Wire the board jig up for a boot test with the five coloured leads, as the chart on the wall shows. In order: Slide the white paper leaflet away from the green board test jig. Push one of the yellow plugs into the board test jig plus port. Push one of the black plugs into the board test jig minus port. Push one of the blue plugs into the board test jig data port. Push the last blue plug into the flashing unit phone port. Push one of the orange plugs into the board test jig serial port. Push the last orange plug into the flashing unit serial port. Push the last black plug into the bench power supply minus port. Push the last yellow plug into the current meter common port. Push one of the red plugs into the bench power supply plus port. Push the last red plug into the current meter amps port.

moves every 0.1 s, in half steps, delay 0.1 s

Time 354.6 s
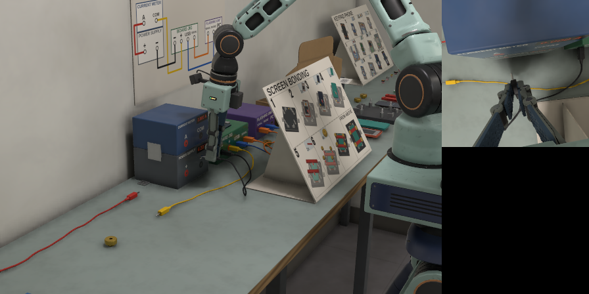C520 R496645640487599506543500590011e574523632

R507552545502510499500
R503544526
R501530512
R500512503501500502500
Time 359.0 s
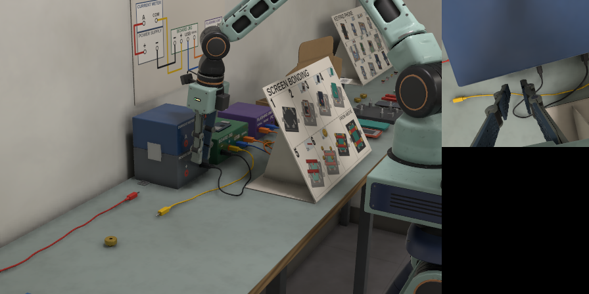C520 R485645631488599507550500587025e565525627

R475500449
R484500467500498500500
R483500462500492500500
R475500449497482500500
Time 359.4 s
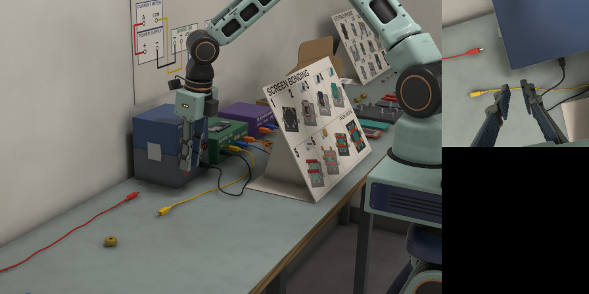C520 R480645621488599507548499588025e560525623

R473500443499464498500
R474500451499450498500
R479500460499444498500e489526521
R486498473499442498503
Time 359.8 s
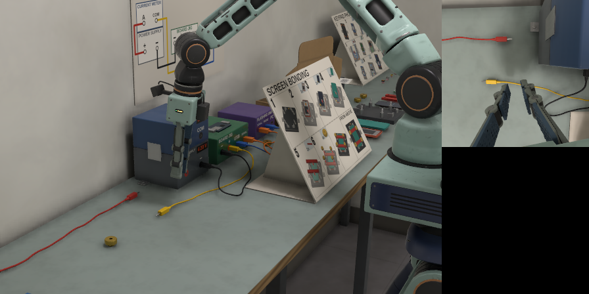C520 R474645610488599502515500599025e556529624

R488500479499442498500
R488500479499444498500
R490500480500444497500
R490500480502444499500
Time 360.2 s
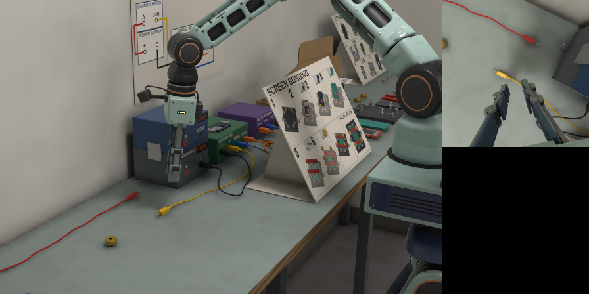C520 R472645605490599497472500596028e554535629

R488500479500444500500e488530517
R490500480500442497500e486532518
R488500481500442497500e483530511
R488506479502446499500e482528506
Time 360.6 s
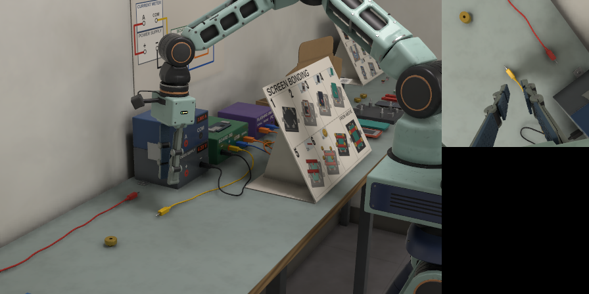C520 R469645601493600494434500575028e551541632

R492530483502454499500
R493550488500466500500
R498552494500482500500
R499538498
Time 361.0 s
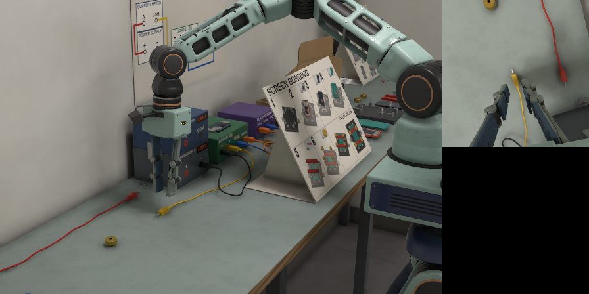C520 R468654598496600493416500555028e546549632

R500520500
hold
hold
hold
R500502500500498500500
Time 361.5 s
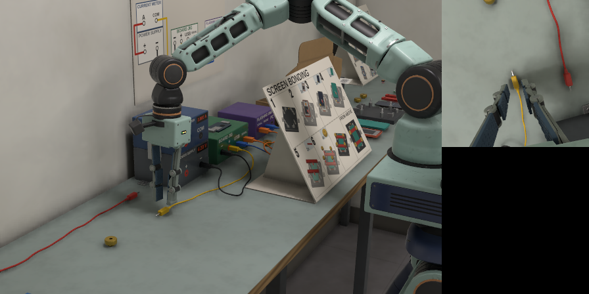C520 R468656598495600493416500555028e545550632

R499504498
R499508498
R499510498
R499510498
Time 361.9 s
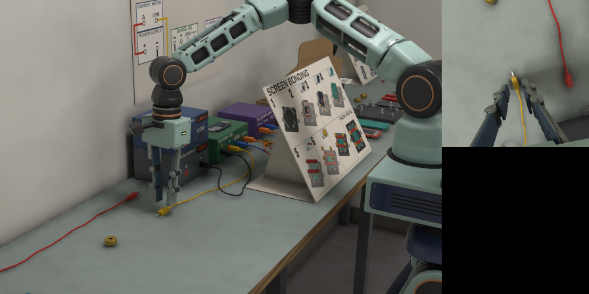C520 R468657598496600493416500554028e545551632

R497510500500498500500
R498510501
R500510500
R502510499
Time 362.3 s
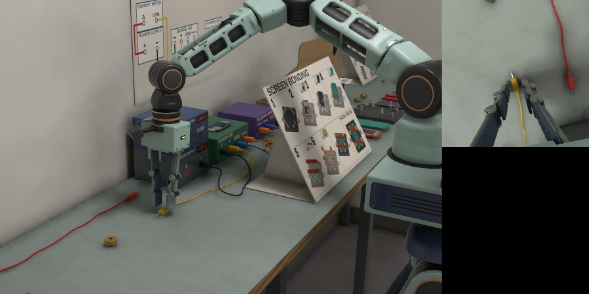C520 R467660598496600493415500553028e544552632

R500512500
R500510500
R500510500
R500510500
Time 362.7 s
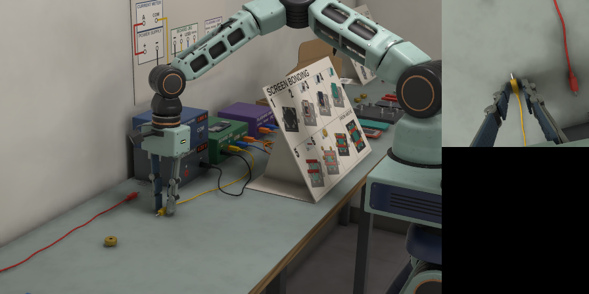C520 R468662598496600493415500553028e543553632

R500512500
R500512500
R500500500
hold
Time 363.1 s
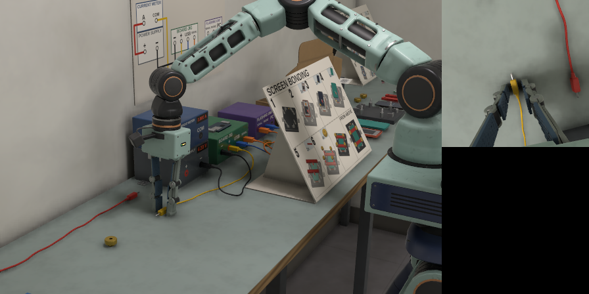C520 R468663598495600493415500553028e543553632

hold
hold
hold
hold
R500500500500500500472
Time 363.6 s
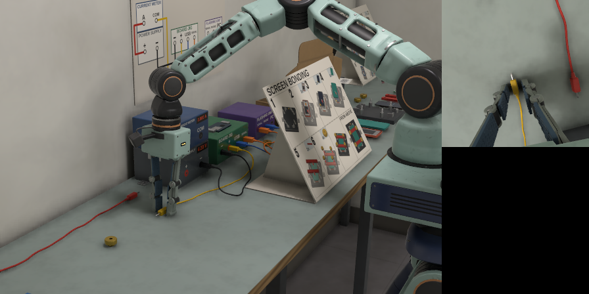C520 R468663598496600493415500553028e543553632

hold
hold
hold
hold
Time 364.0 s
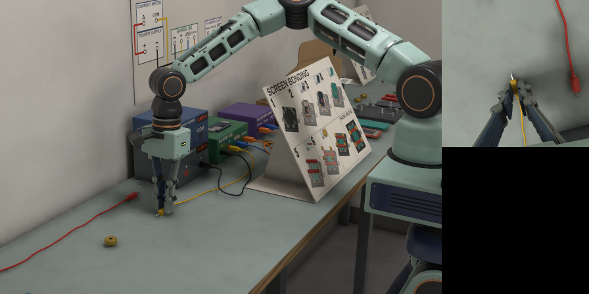C520 R468663598496600493415500553011e543553632

hold
R500496500
R500482500
R505464503500506500500
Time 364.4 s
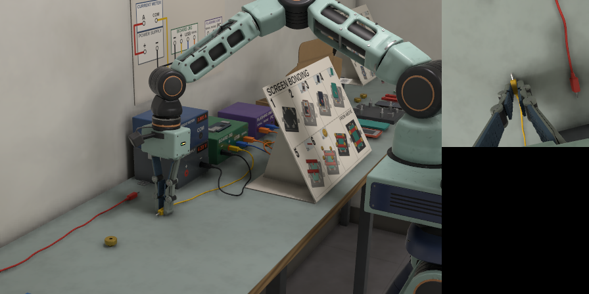C520 R468661598496600493415500553011e544552632

R515442516500518500500
R527432527500532500500
R536438536500544500500
R542448541499550498500e553446506
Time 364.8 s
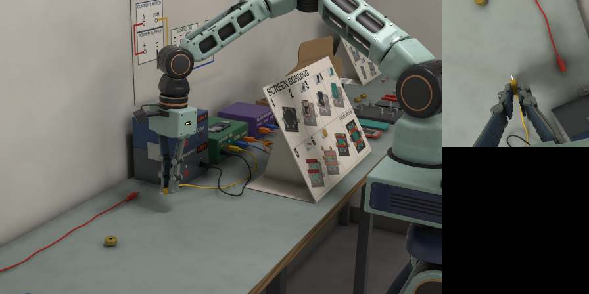C520 R473648603493600494430499571011e552540632

R543452545499554498500e555450505
R542456546499552498500
R538460549500552497500
R536466553500554497500
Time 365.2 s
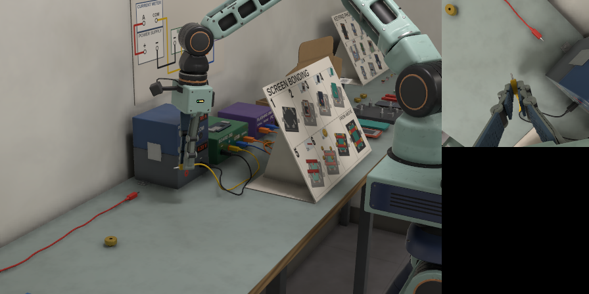C520 R482638613492600497463500593011e565529632

R537472557500554500500
R534476560500552500500
R532482564500552497500e533478494
R529488569500552497500e527486499
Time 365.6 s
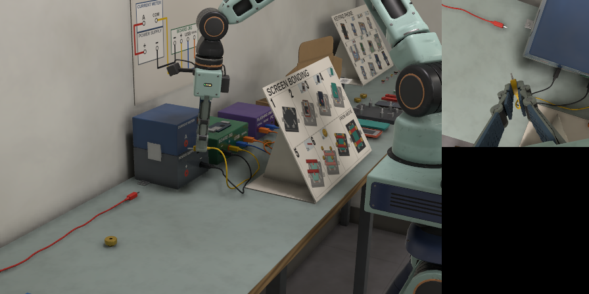C520 R490633626491600500504500600011e573522630

R527492573500554500500e524488499
R526498571500552500500e519490498
R523508571503544500500e511498504
R518518565503534500500
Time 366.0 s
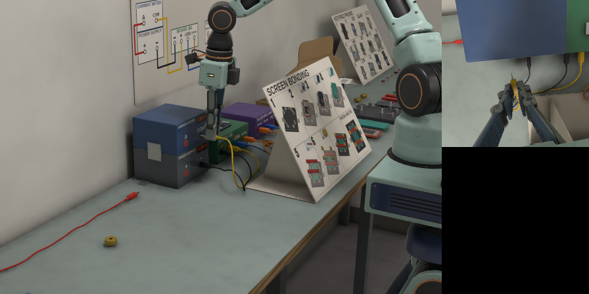C520 R495632642492600504541500591011e578520630

R510522545500520500500
R503518523
R499510508
hold
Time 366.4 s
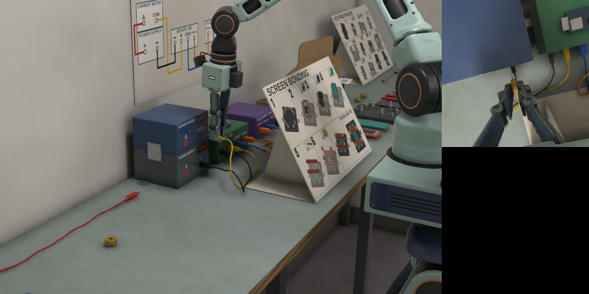C520 R497636649492600504549500587011e577522633

hold
hold
R494498502
R489498506
R489500506500502500500
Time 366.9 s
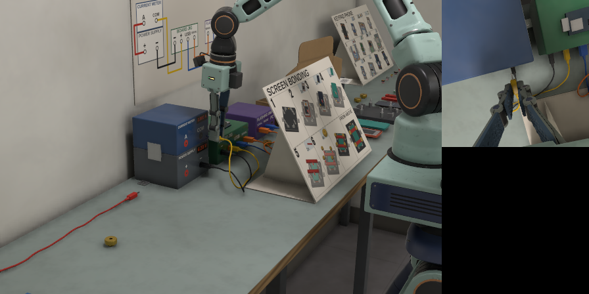C520 R496636649492600504549500587011e576523633

R491500505
R491500505
R489500506
R485500510
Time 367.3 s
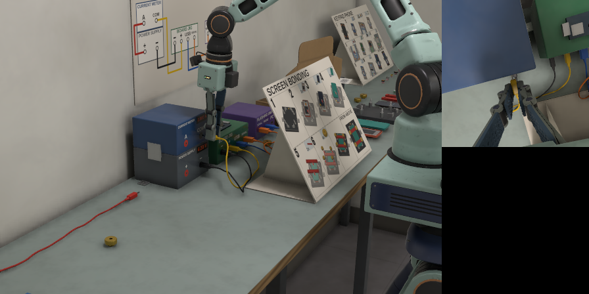C520 R494636650492600504550500587011e575524634

R480500510
R473496514
R471498515
R476498514
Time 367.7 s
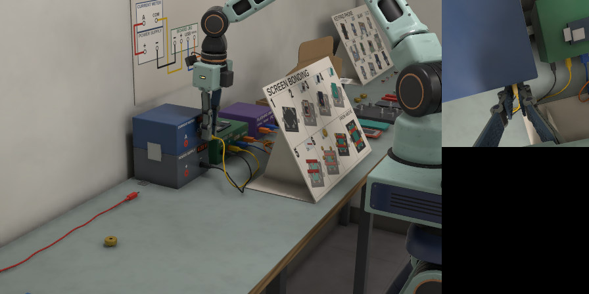C520 R491636652494600503550500587011e572527635

R486498508
R494498502
R503498498
R505498496
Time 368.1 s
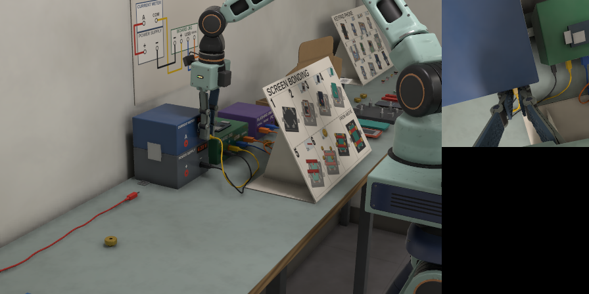C520 R491636652493600504550500587011e573526634

hold
hold
R502498499
R500500500500500500514
R498500501
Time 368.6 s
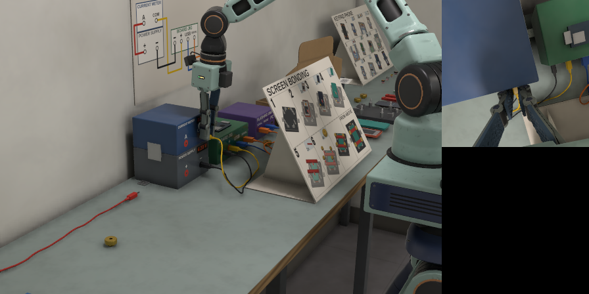C520 R491636652492600504550500587011e573526634

hold
hold
R502498499
R505486496
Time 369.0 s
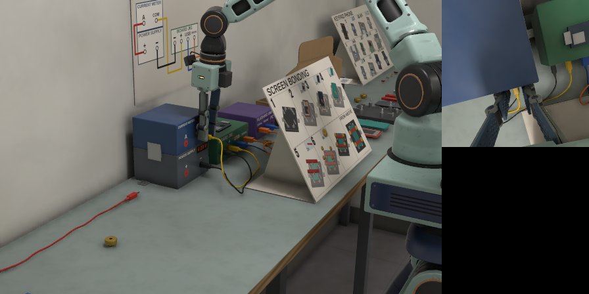C520 R490636653492600505550500587025e573526634

R506468495
R500440484500510500500
R489418473500522500500e510470467
R466416460500538500500e489478460
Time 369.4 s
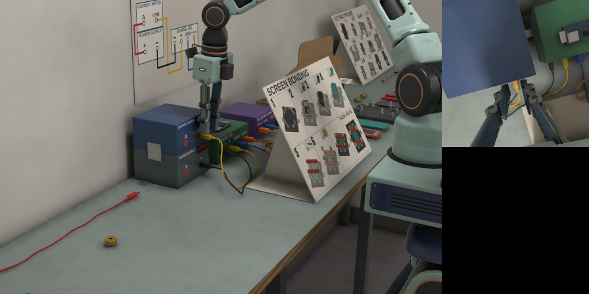C520 R491627650492600505554500584025e575520629

R446428454501550502500e464488457
R428446447503556500500e445502459
R427460446503554500500
R440478456500544500500
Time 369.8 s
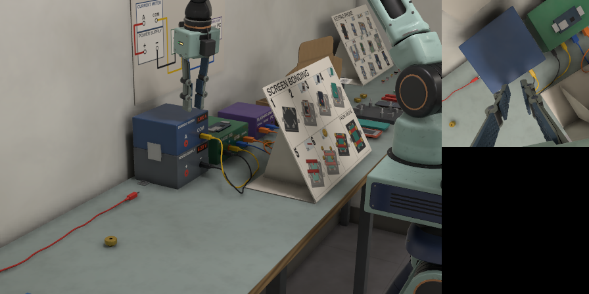C520 R478612639494599509581500558025e565520620

R453490466501534502500
R464498477501524502500
R471504479501518502500
R462518474501528502500
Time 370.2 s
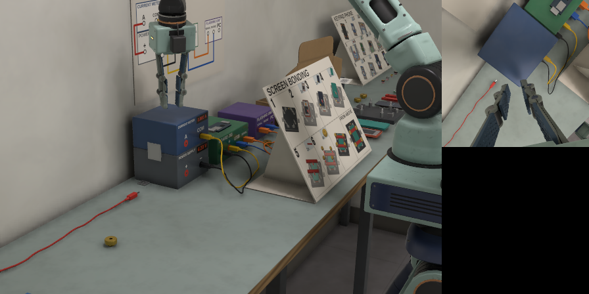C520 R468610633496599510593500537025e556524616

R447530462501542502503
R443552461503550500500
R447568462503556500500
R451584467503558500500
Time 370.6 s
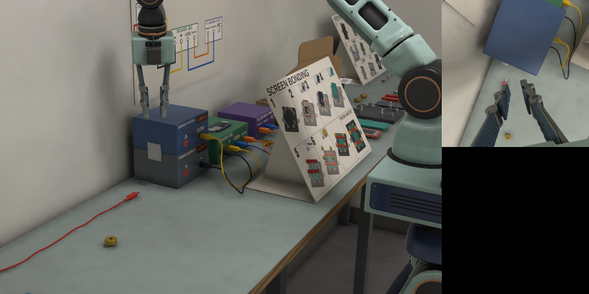C520 R457619625500599512600499505025e542534610

R456590471503556500504e439572477
R461596473501554502500e444578481
R464596477502548503500e448578480
R474590483502534503500
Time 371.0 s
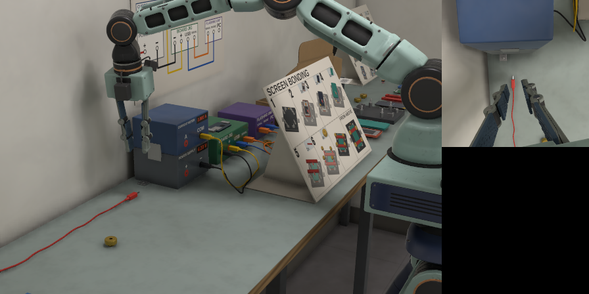C520 R448639619506599512593499463029e529552605

R483582488501522502500
R492562496
R497542500
R500520500
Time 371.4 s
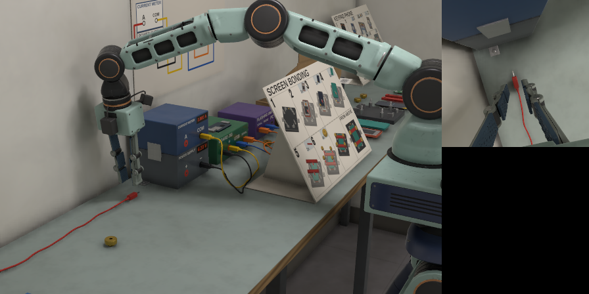C520 R445655616508599512587499451029e524562603

hold
hold
hold
hold
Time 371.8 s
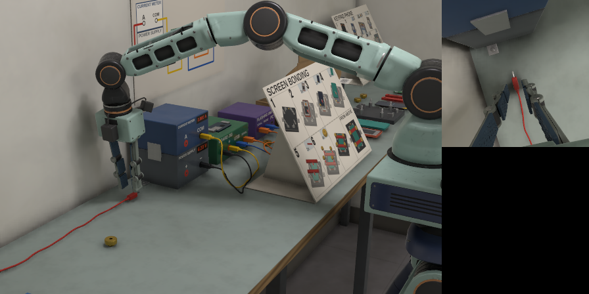C520 R445656616507599512587500451029e524561603

hold
R500502500
R501506502500502500500
R501510502
R500512500
R500510500
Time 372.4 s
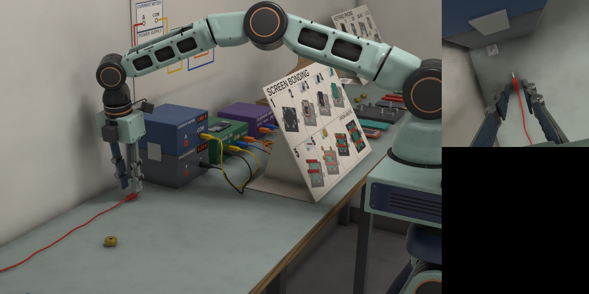C520 R445658617507599512587500450029e524562603

R502510499
R503510500
R500510500
R498510501
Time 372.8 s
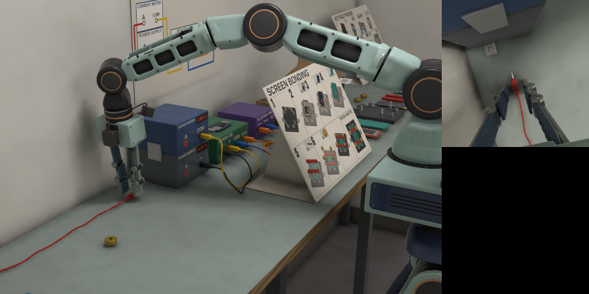C520 R446660617507599512587500450029e524563604

R500510500
R500510500
R500512500
R500512500
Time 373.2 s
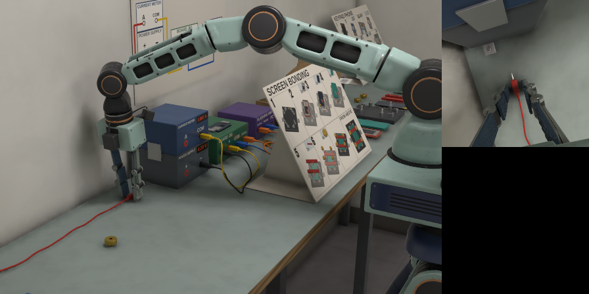C520 R445662617507599512587500450029e523564604

R500510500
R500500500
hold
hold
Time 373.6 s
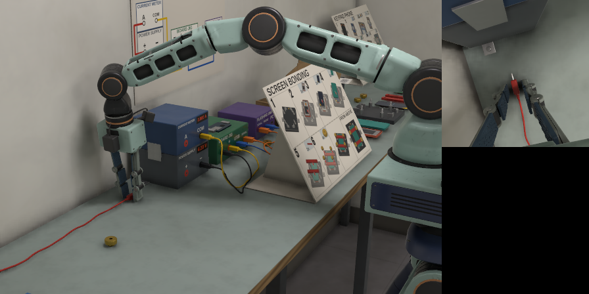C520 R445663617507599512587500450029e523564603

hold
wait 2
R500500500500500500471
hold
hold
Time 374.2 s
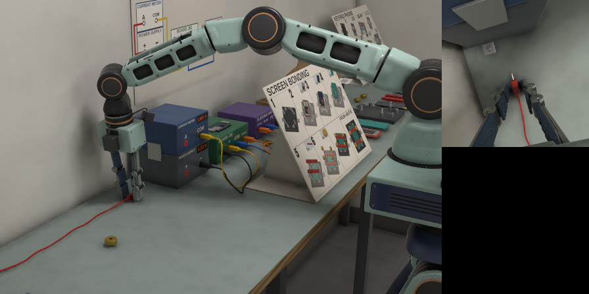C520 R445663617507599512587500450027e523564603

hold
hold
hold
R502494499
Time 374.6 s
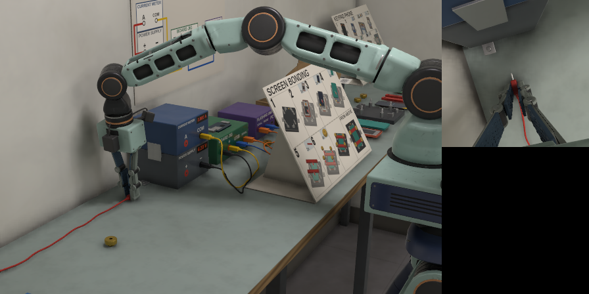C520 R445663617507599512587500450011e523564603

R502480499
R509462498500492500500
R526444495500476500500
R542444492500462500500
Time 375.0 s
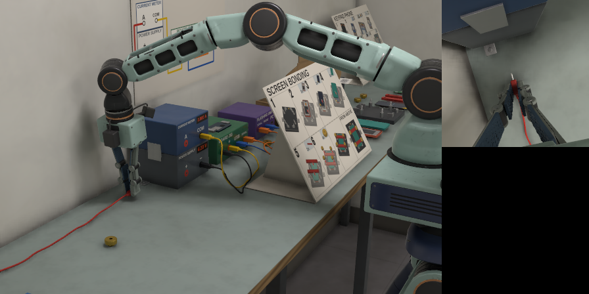C520 R447657616506599513589500455011e527555604

R554462491500452500500
R560480489500444497500
R563484489500444497500e551436523
R561484493499444498500
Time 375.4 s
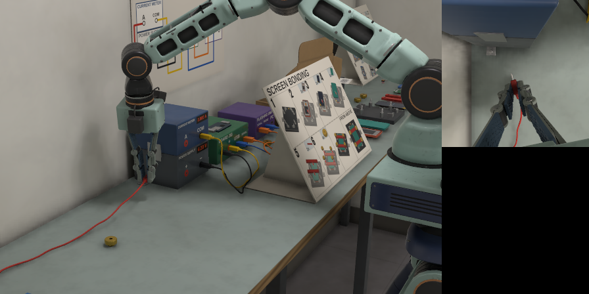C520 R459649614501599515600501491011e538538608

R560486499499444498500
R557490504499444498500
R553494509499446498500
R550496519499444498500
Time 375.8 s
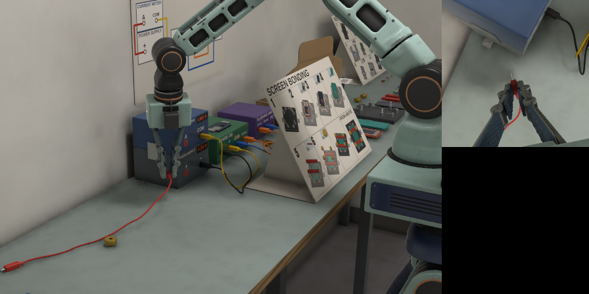C520 R472647614494599514594501534011e550527613

R548500528499444498500
R545506538500444497500e547488544
R540508545500446500500e544496549
R536518553500448500500e541504552
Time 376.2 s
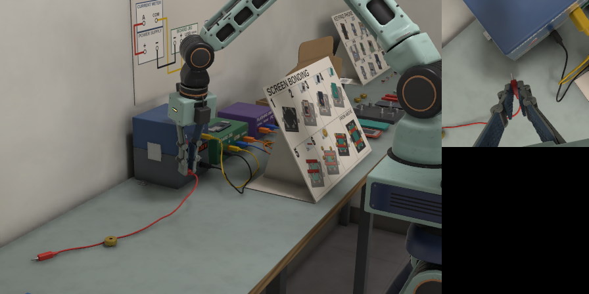C520 R482647620489599511571500570011e560524622

R530532558499458498500e528518552
R522540554499472498500e515526544
R508534539500488500500e504522530
R502522522
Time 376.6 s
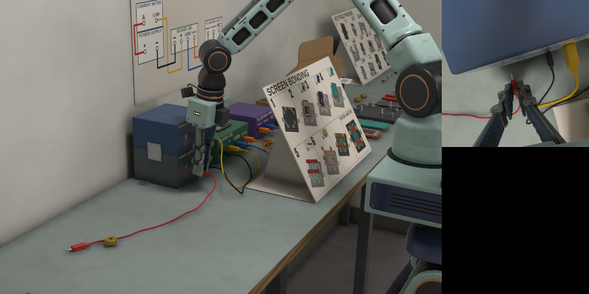C520 R488654632487599507550501587011e564529631

R500510510
hold
hold
R500500500500498500500
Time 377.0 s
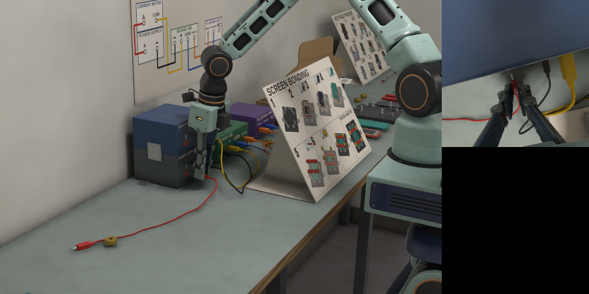C520 R488656634487599507550500587011e564529632

hold
hold
R492500503
R485500507
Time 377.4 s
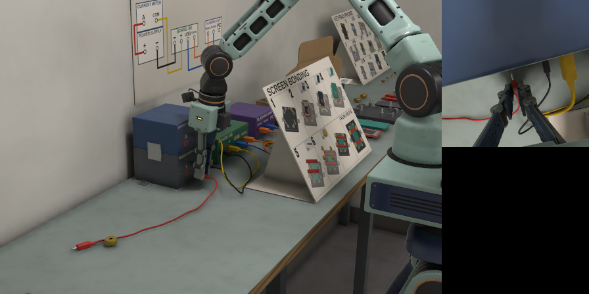C520 R488656634487599507549500587011e563530632

R485500507
R487500506
R483500508
R480500510
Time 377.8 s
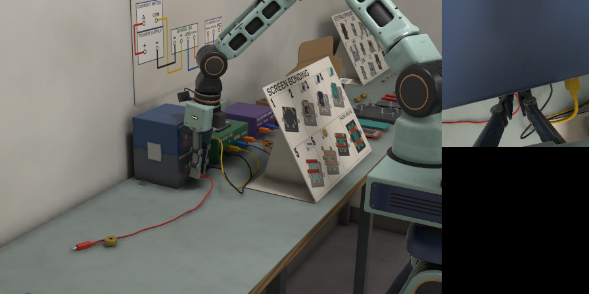C520 R485656636488599507549500587011e562532633

R474498515501502502500
R473498514
R476500514
R483500511
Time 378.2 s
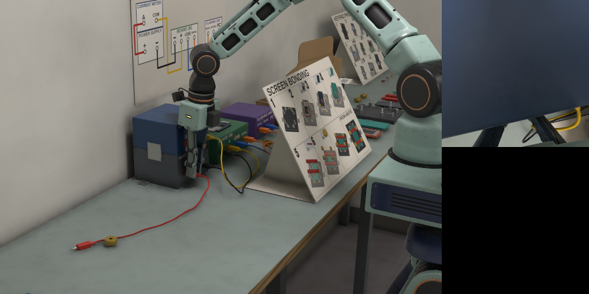C520 R482656637490599506550500587011e559535634

R494500505
R502500499
R504498499
R504498499
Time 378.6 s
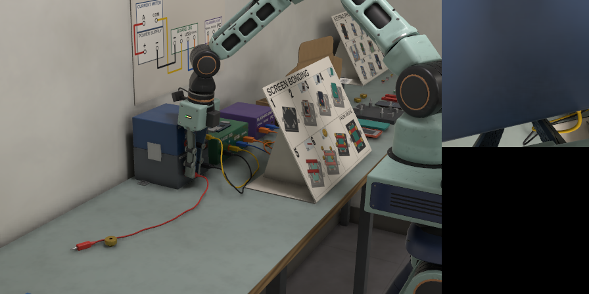C520 R482656637487599507550500587011e560533633

hold
hold
R500500500
hold
hold
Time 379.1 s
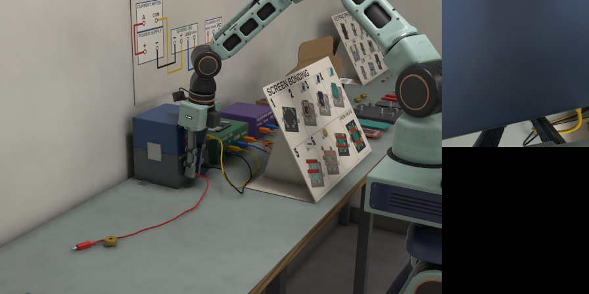C520 R482656637487599507550500587011e560533633

hold
R502500499500500500514
hold
hold
hold
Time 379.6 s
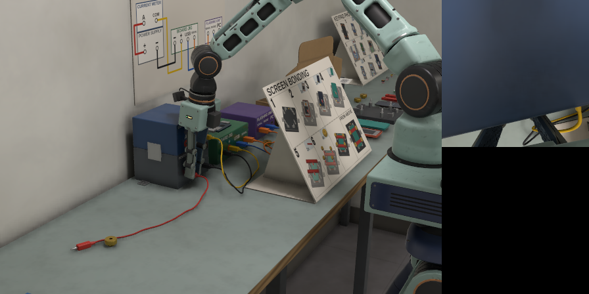C520 R482656637487599507550500587025e560533633

R502494499
R508482497
R509466488
R502448468
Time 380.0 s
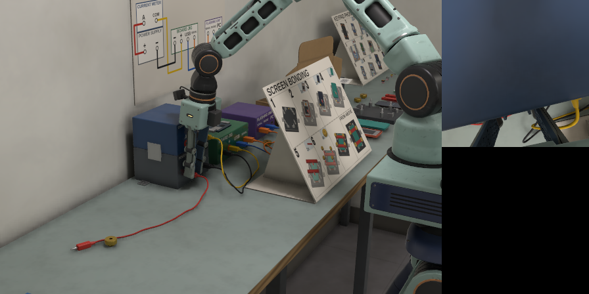C520 R483654636487599507550500587025e562530632

R488448446
R466468428
R448492418e455510469
R440502415e446522471
